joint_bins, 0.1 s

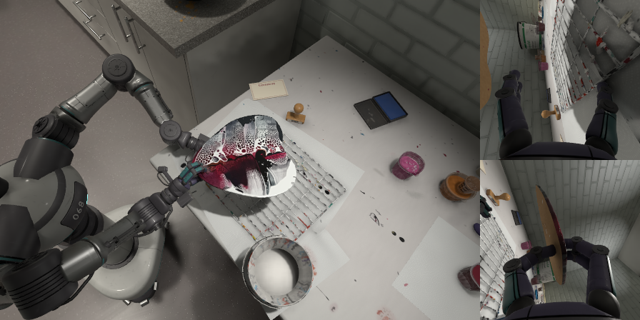R joints 133 5 44 100 -20 55 -18, 442 78 204, 73 64 25, -19 -17 97, 0, tips 0 -9 84, 8 2 84, -8 2 85. L joints 112 55 55 111 3 32 -77, 477 172 57, 92 -30 -26, -25 8 -97, 83, tips 0 51 96, 8 -50 96, -8 -50 97. Torso joints 98. Camera 527 -203 793, -1 46 -89, 100 5 2

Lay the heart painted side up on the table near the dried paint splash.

128 128 128 128 128 128 128 0 128 128 128 128 128 128 128 128 128 123 112 131 109 129 122 132 255 128 128 128 128 128 128 128 128 128 128
